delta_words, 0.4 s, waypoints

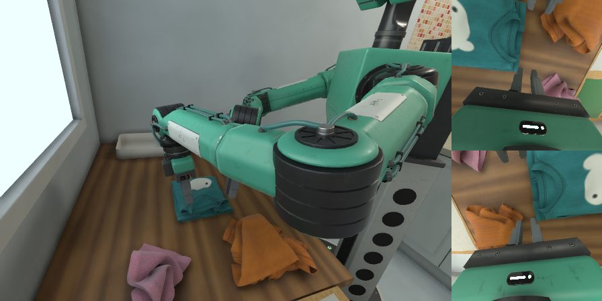R 43 359 512, -10 97 -20, -33 16 93, 18. L -72 356 472, 20 97 -10, 34 -16 -93, 18. Base. Camera 1227, 3 41 91, 100 -8 0

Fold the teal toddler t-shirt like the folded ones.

R left 1 up 9 away 2 L left 1 up 9 away 3 tipaway 0 B500500500
